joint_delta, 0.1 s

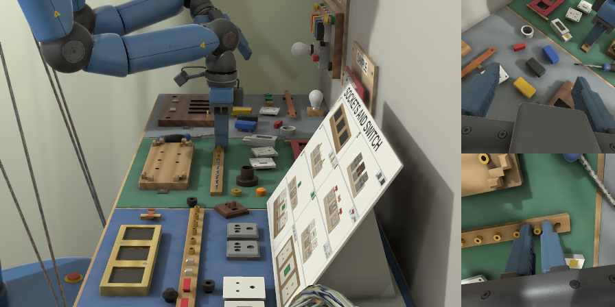R joints -26 12 83 0 -96 26, 469 -26 21, 0 0 -100, 1 100 0, 14. L joints 30 0 105 56 -97 -76, 485 239 152, 44 -69 -57, -85 -53 0, 94. Torso joints 623. Base. Camera 483 -1483 510, 0 94 -34, 100 0 1

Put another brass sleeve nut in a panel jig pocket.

R500500500500500500486 B500500500
